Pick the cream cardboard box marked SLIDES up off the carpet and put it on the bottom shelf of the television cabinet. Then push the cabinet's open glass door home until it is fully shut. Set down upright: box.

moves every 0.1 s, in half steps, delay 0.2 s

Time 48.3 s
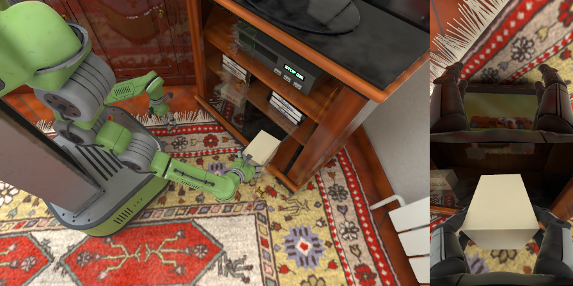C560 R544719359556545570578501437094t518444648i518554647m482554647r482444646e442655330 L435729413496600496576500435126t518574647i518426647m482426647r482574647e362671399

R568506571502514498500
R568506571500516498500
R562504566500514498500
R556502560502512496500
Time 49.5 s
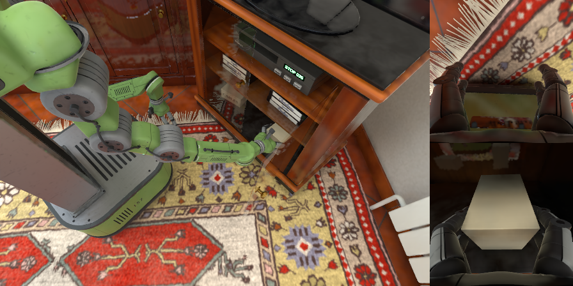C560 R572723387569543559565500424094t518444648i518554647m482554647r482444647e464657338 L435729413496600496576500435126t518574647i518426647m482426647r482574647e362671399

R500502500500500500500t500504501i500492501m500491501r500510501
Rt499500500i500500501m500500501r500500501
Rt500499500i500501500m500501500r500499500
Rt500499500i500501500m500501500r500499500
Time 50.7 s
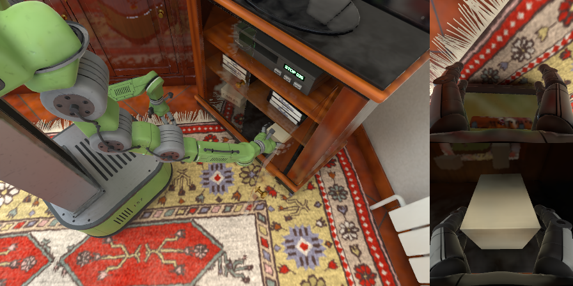C560 R572724387569543559565500424116t518434647i518566647m482566647r482434647e464657338 L435729413496600496576500435126t518574647i518426647m482426647r482574647e362671399

R494502498
R487502489500500498500r500501500
R479502481502502496500
R472500472502502496500
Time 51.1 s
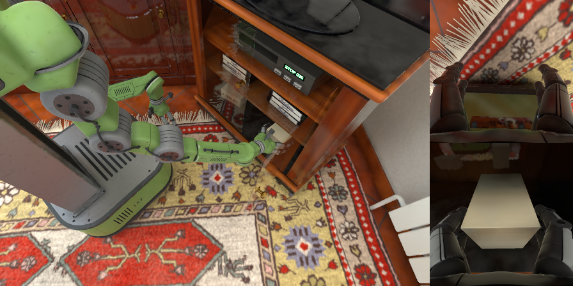C560 R571724387569543559565500424116t518434647i518566647m482566647r482433647e464657338 L435729413496600496576500435126t518574647i518426647m482426647r482574647e362671399

R462498463504500494500t500501500
R453496453505500492500
R447498448507500492500
R449496449507500492500
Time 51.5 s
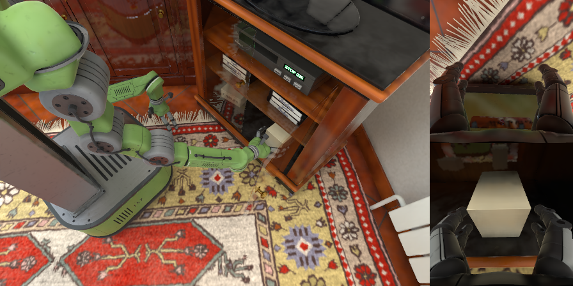C560 R565723380570539559564500423116t518434646i518566647m482566647r482434647e456659336 L435729413496600496576500435126t518574647i518426647m482426647r482574647e362671399

R457496457504500494500
R468498468504500494500
R481500481
hold
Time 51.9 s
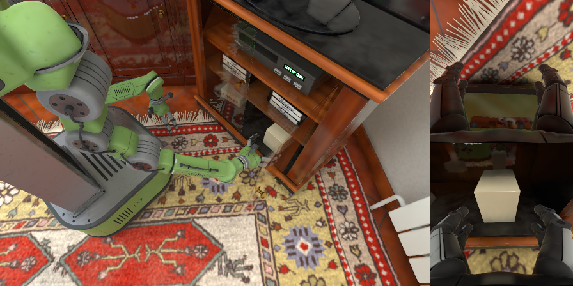C560 R555722370572535560564500423116t518434647i518566647m482566647r482434647e444662333 L435729413496600496576500435126t518574647i518426647m482426647r482574647e362671399

hold
R500500500
hold
R494500496500498500500t500494500i500506500m500506500r500494500
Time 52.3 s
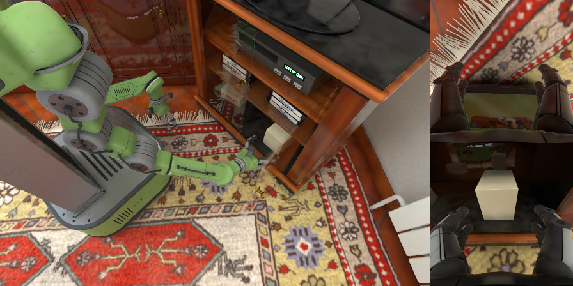C560 R553722369572533561564500423116t518434647i518566647m482566647r482434647e442663332 L435729413496600496576500435126t518574647i518426647m482426647r482574647e362671399

R485500487498496502500t500492500i500508500m500508500r500492500
R468502474496492504500
R446506462494484506500r500497500
R431510451490476507500
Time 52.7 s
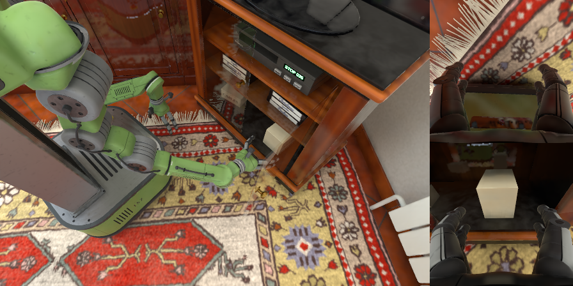C560 R551722367571534562566500425126t518428646i518573647m482573647r482428647e441662332 L435729413496600496576500435126t518574647i518426647m482426647r482574647e362671399

R421512445485470511500
R418512437483468511500e492480495 Le502502500
R418510431483468511500
R423508427483468511500
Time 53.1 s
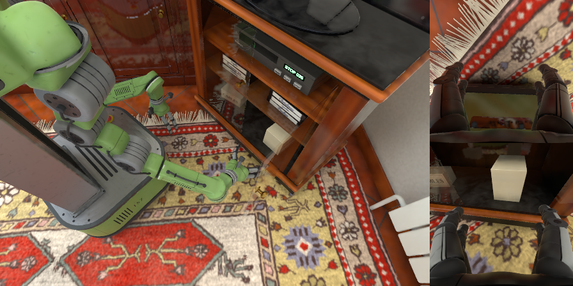C560 R536724357557544569578498437126t518426646i518574647m482574647r482426647e435661331 L435729413496600496576500435126t518574647i518426647m482426647r482574647e362671399

R427506421483468509500
R431504417484468507500
R435502416484468507500
R442500410484470507500
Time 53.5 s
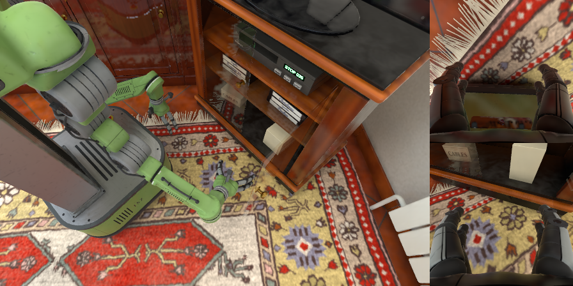C560 R520725341539555574590497455126t518426646i518574647m482574647r482426647e436657330 L435729413496600496576500435126t518574647i518426647m482426647r482574647e362671399

R444498406484472507500
R452492403482472505500
R456490401482470503500
R465488398484470503500
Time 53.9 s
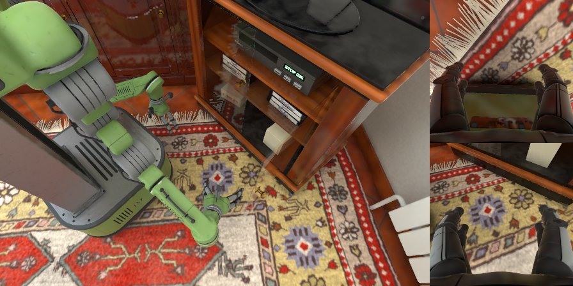C560 R507725322522564573597496474126t518426646i518574647m482574647r482426647e440655325 L435729413496600496576500435126t518574647i518426647m482426647r482574647e362671399

R475484396484472503500
R489478397484472501500
R503472398484472501500
R528464408484474501500
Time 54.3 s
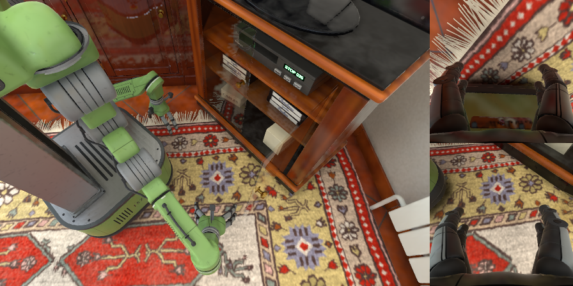C560 R500722301507573568600496494126t518426646i518574647m482574647r482426647e447652315 L435729413496600496576500435126t518574647i518426647m482426647r482574647e362671399

R553458423486478499500
R577456453488482499500
R591458484490488499500
R594462508494494498500
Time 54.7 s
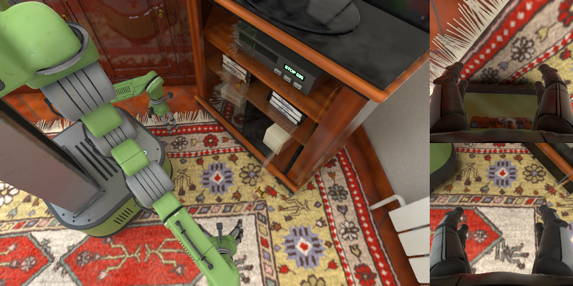C560 R507715283496579562599496512126t518426646i518574647m482574647r482426647e458645301 L435729413496600496576500435126t518574647i518426647m482426647r482574647e362671399

R585470522496496498500e555476493
R571478523e544482499
R549486519e532488500 Le502498500
R529490514e518492501
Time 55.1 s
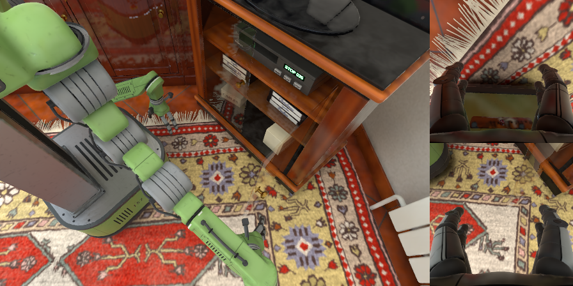C560 R525708285493581558598496518126t518426646i518574647m482574647r482426647e471639297 L435730413496600496576500435126t518574647i518426647m482426647r482574647e362671399

hold
hold
hold
hold
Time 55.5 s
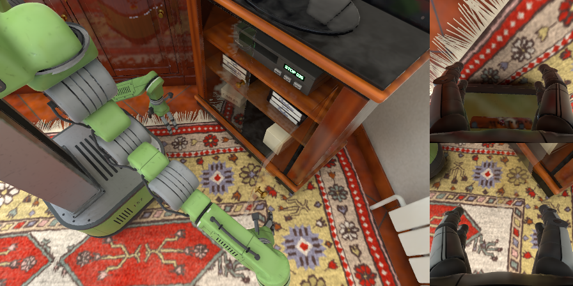C560 R531706288493581558598496517126t518426646i518574647m482574647r482426647e476637297 L435730413496600496576500435126t518574647i518426647m482426647r482574647e362671399

hold
R488502505502498498500
R475504512502494496500
R463506522502490494500
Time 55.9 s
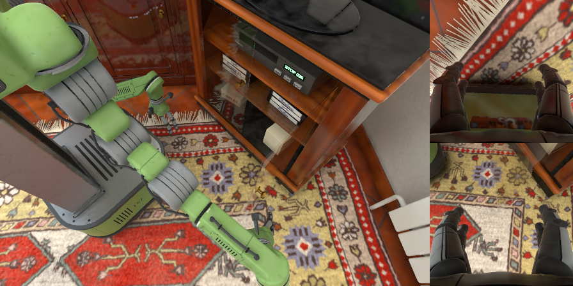C560 R530706288493581558598496517126t518426646i518574647m482574647r482426647e476637297 L435729413496600496576500435126t518574647i518426647m482426647r482574647e362671399

R456506527503488492500
R454508529505488492500
R454508531507488492500
R456508537507488492500
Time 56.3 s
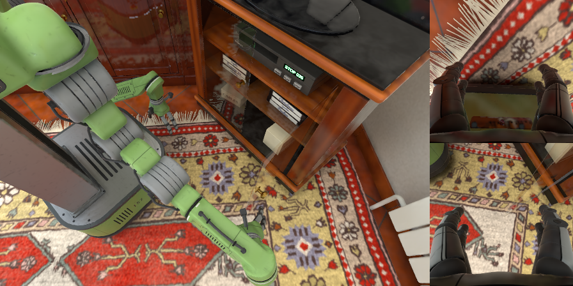C560 R522707292493581559597491524126t518426646i518574647m482574647r482426647e469640302 L435729413496600496576500435126t518574647i518426647m482426647r482574647e362671399

R453508547505486490500
R450510561507482488500i500499500
R449512575509480489500
R452514585509478487500
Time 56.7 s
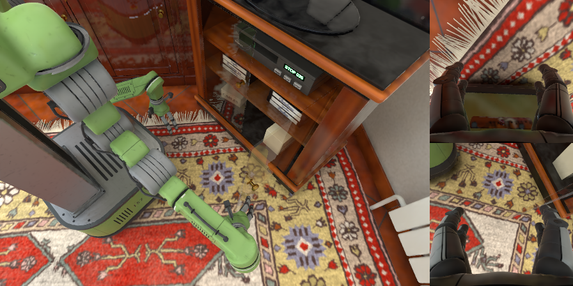C560 R513708301493579560593483532126t518426646i518575647m482574647r482426647e460643309 L435729413496600496576500435126t518574647i518426647m482426647r482574647e362671399

R462512594509478485500i500499500e446518555
R474512599509478485500e453520549
R484512599509478487500e461518542 Le502496500
R496512600509480487500
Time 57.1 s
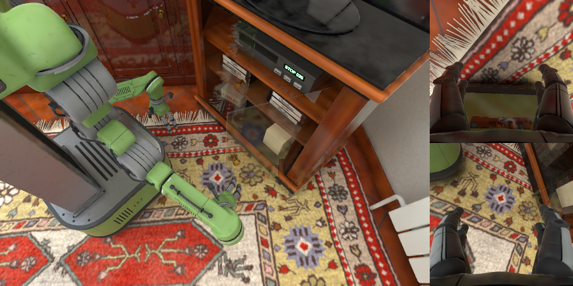C560 R504710319492577563585472545126t518426646i518574646m482574647r482426647e448647321 L435729413496600496576500435126t518574647i518426647m482426647r482574647e362671399

R506512601509480487500
R518514601509482485500
R528510600509482485500
R536510595507484484500
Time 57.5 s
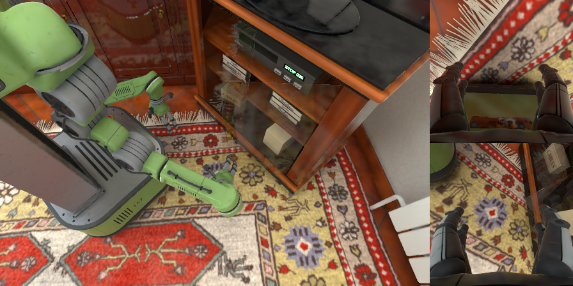C560 R503713340489575566574462555126t518426646i518574647m482574647r482426647e441651328 L435730413496600496576500435126t518574647i518426647m482426647r482574647e362671399

R546510591507484484500
R551510581509484485500
R552508569509484485500
R548506557507488486500
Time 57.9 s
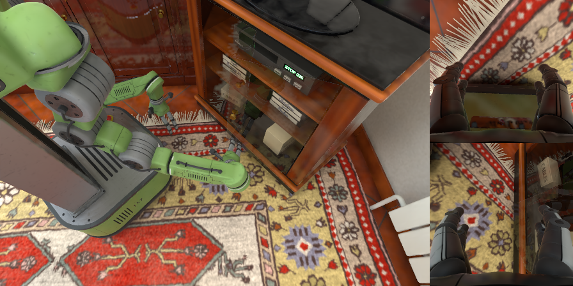C560 R511715360488573568562452562126t518426646i518573647m482574647r482426647e443654330 L435729413496600496576500435126t518574647i518426647m482426647r482574647e362671399

R545506545505490488500
R538504533505494492500
R533504524503496492500
R525502520502496494500
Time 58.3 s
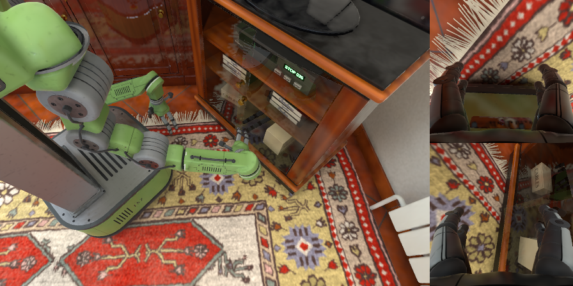C560 R520716371487570570551444565126t518426646i518573647m482574647r482426647e452655331 L435729413496600496576500435126t518574647i518426647m482426647r482574647e362671399

R523502518502496494500
R521502517502496494500
R519502515502496496500
R517502513500496496500
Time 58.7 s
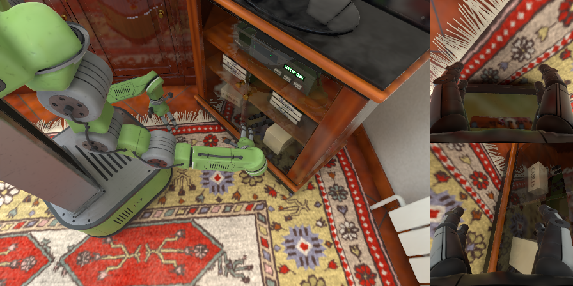C560 R526716376488569571547441566126t518426646i518573647m482574647r482426647e458655332 L435729413496600496576500435126t518574647i518426647m482426647r482574647e362671399

R515502511
hold
R502500502
Rm500502499
